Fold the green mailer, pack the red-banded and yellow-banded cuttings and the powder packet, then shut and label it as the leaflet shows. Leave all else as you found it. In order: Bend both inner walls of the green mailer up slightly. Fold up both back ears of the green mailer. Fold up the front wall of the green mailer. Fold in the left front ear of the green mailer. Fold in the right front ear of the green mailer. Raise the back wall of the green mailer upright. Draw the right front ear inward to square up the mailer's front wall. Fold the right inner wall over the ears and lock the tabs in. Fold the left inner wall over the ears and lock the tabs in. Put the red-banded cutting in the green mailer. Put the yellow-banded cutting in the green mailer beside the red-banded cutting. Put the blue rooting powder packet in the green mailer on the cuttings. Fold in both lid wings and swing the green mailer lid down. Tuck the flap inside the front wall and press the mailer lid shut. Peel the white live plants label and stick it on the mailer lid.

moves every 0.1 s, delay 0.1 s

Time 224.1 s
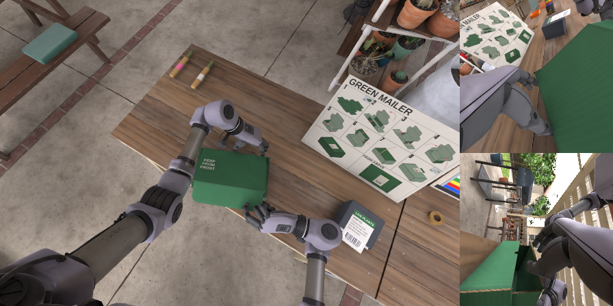C569 R518674274444539573418463456030t516527623i523575625m505568624r489540560l473538555e545652178 L517686325498599486400499506088t515505624i525402625m505401626r489460566l473462559e455640268

Ri499490498m500497499l500501498
Rt498506499i500492499m500498500r500501498l500501498
R500500501t498502500m500500501r500501499
Rt498500500i500494499m500501501r500501499l500501499
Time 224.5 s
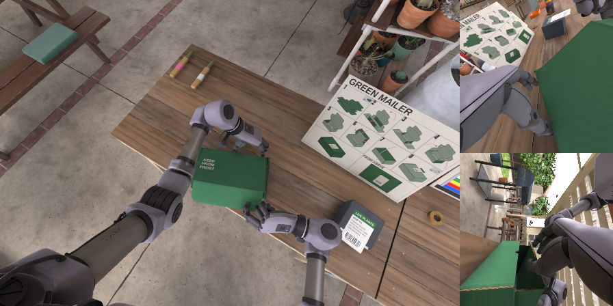C569 R518674274444539573418463456024t516530623i523574625m505564623r488541557l473539552e545652178 L517686325498599486400499506088t515505624i525402625m505401626r489460566l473462559e455640268

Rt498499501i500495500m500502501
R500500501500500498500t498499500i500496500m500503501r500500501l500500501
Rt498499500i500497500r500500502l500499502
R501497502503499500500t499501500i500499500m500501500r500500501l500500501
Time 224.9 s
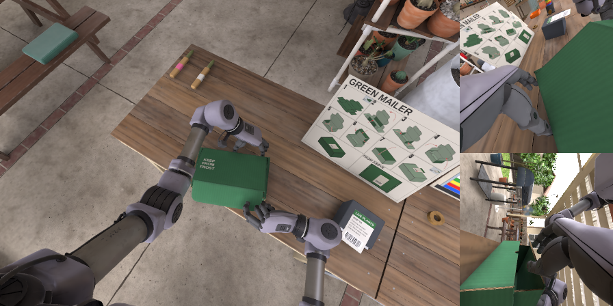C569 R518674274444540573418464456029t515526624i523573626m505566624r488542556l472540551e545652178 L517686325498599486400499506088t515505624i525402625m505401626r489460566l473462559e455640268

R502492504508498500500t500502500i500500499m500498500r500500499l500500499
R503489508513498498500
R502489511515499497500m500498499
R502492512517500497500i500498500
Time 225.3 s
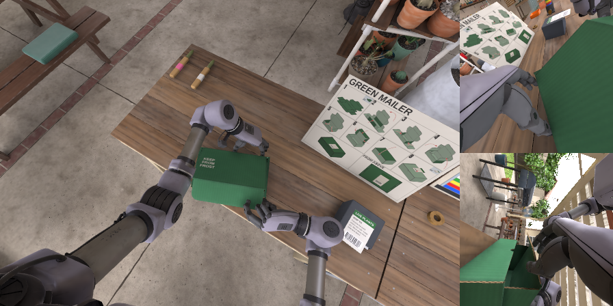C569 R519670276442532575419469451030t516525624i523575625m505566625r488542557l472539552e546652180 L517686325498599486400499506088t514505624i525402625m505401626r489460566l473462559e455640268

R501498511520500496500
R501503509521500496500i500496500 Lt501501500
R501505506517501497500t498502499 Lt502501500
R501506505515501497500i499494500
